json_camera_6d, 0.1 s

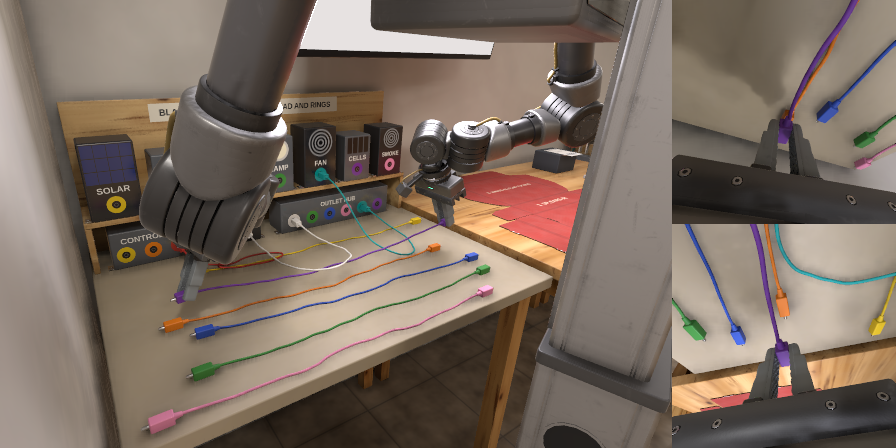R 261 -12 980, 31 76 57, -56 -33 76, 14. L -255 114 709, -32 94 10, 66 30 -69, 14. Base. Camera 437, 2 -93 -38
{"right": {"position": [0.261, -0.012, 0.980], "rotation": [-0.763, 0.557, -0.327, -0.564, -0.328, 0.757], "gripper": 0.014}, "left": {"position": [-0.255, 0.114, 0.709], "rotation": [0.682, 0.155, 0.714, 0.658, 0.295, -0.693], "gripper": 0.014}, "base": [0.000, 0.000, 0.000]}

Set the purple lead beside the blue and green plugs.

{"right": {"position": [0.301, 0.000, 0.959], "rotation": [-0.772, 0.556, -0.307, -0.543, -0.328, 0.773], "gripper": 0.000}, "left": {"position": [-0.214, 0.125, 0.687], "rotation": [0.674, 0.150, 0.723, 0.671, 0.283, -0.685], "gripper": 0.000}, "base": [0.000, 0.000, 0.000]}
